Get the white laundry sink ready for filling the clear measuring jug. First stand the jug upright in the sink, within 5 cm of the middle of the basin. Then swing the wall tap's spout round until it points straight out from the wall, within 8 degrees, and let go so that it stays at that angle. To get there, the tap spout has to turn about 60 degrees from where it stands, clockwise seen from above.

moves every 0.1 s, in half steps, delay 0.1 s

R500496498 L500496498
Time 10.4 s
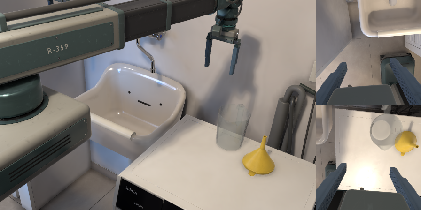C532 R559636523501600500584499445080e540573504 L406636611500600501583501445080e399573586

R510496509504500497500 L497496492504500497500
R527496526507500495497 L493496481509498494500
R548494547513498492500 L488494467516496489500
R567492564518496489495 L487490458524494486500
R579490572522496488500 L484486452528492485500
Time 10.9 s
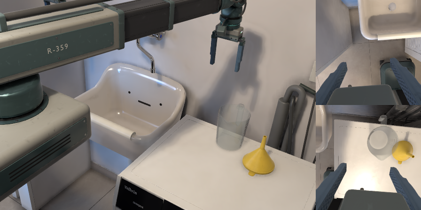C532 R568636532506599508584499446076e546573508 L404636605506599511585501447080e393573573

R581488574522498486496 L485484450528492483500
R579486574522498486500 L486480454526494484500
R578482576522496486500 L485480458522494486500
R573480571522498488500 L486480466518496489500
R567480564520498488500 L491482471515496491500
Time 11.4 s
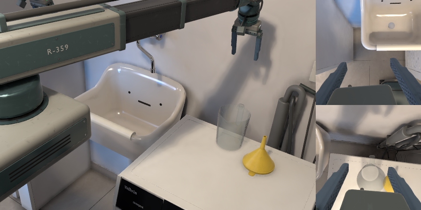C532 R589633552516595528586500449072e560573517 L400632594518593533588500452080e383573549

R555480552516498489500 L495486481509498494500
R543484541513498492497
R527488526 L498496498502500500500
R510492509504500497500
R500494500
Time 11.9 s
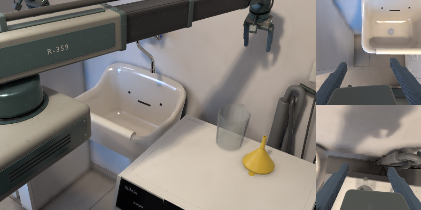C532 R599630561521591536586500450071e567573521 L400630592520591537588500453080e382573544

hold
hold
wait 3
R500498498 L498500498
R500506498e502510500 L498506498e500510502
R500514498e502518500 L498516498e500518502
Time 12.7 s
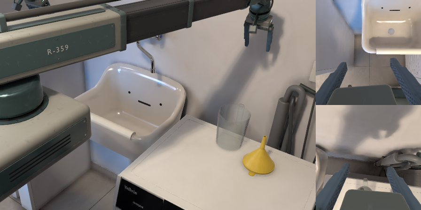C532 R599631561522591537586500450069e567574521 L400631592520591537588500453080e382574544

R498524498e500528500 L500526498e500528502
R498534498e500538500 L500534498e500538502
R498542498e502544502 L500544498e501544504
R498550498e505546505 L498550498e501546506
R498556498e506546509 L498556498e504546512
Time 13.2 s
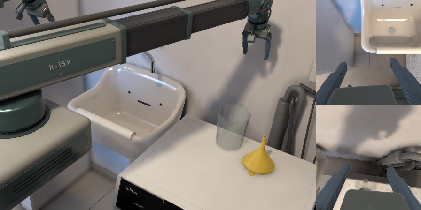C532 R599643561521591536586500450069e567584521 L400642592519591537588500453080e382584544

R500552498e505546505 L498554498e503546508
R500550498e502544502 L500552498e503544504
R499552496e502546502 L500554498e501546504
R498552498e503546504 L498552498e501546504
R498552498e502546502 L498552498e501546504
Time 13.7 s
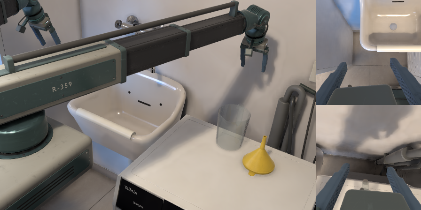C532 R599655561521591535586500450069e567596521 L400655592519591536588500453080e382596545

R498550498e502544502 L498552498e500544502
R500550498e502546502 L500552498e501546504
R500550498e502546502 L500552498e501546504
R500552498e502546502 L500552498e500546502
R498550498e502546502 L498552498e500546502
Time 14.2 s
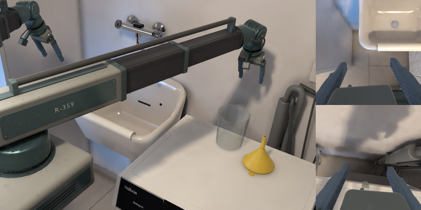C532 R599668561521591535586500450069e567609521 L400668592519591536588500453080e382609544

R498552498e503546504 L498554498e501546504
R498552498e502546502 L498554498e501546504
R500552498e503544504 L500554498e501544504
R500550498e502546502 L500550498e500546502
R500552498e502546502 L500552498e500546502
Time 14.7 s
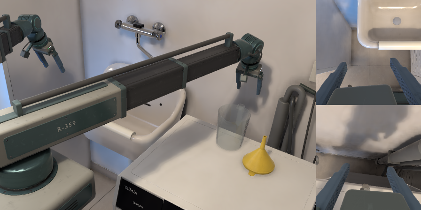C532 R599680561521591535586500450069e567621521 L400680592519591536588500453080e382621544

R498552498e502546502 L498552498e501546504
R498550498e502546502 L498552500e501546504
R498550498e502546502 L498552500e501546504
R500548498e502546500 L500548498e500546500
R500540498e499546496 L500542498e497546496
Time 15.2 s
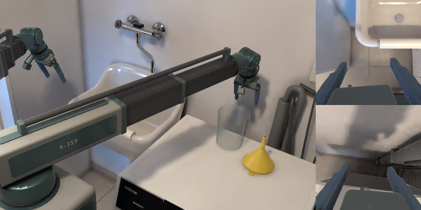C532 R599691561521591535586500450069e567634521 L400691592519591536588500453080e382634544

R500530498e499538496 L500532498e497538494
R500516498e500522498 L498518498e498522498
R500504500
hold
hold
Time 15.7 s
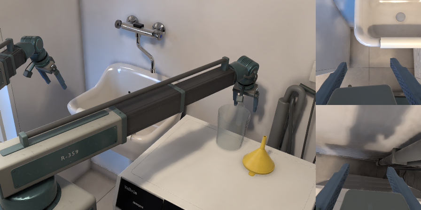C532 R599696561521591536586500450069e567639521 L400696592520591537588500453080e382639544

R498496498
hold
R498496498500500500496
R492496487
R484496474500498500490
R478496465
R478496463500500500487
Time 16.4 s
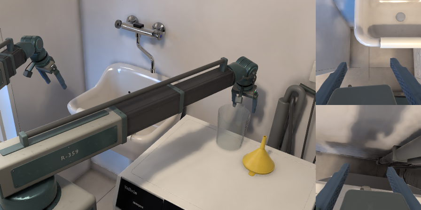C532 R596696556521591536587500450056e564639517 L400696592520591537588500453080e382639544

R480496467
R484496474502498500460
R489496486502498500460
R495498493500500500460
R499498496500500500472
